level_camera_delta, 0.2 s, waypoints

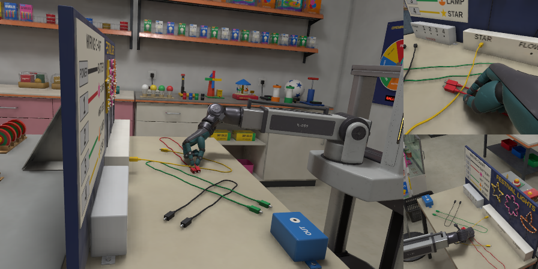R 4 347 1040, 18 82 -54, -94 -1 -33, 0, tips 18 45 121, 16 62 122, 6 36 83, -8 29 71, -17 30 62. Base. Camera 363, 2 23 97, 100 -7 0

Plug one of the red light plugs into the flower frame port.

R506496497t498506498i500496499m501498497r500499497l501500499
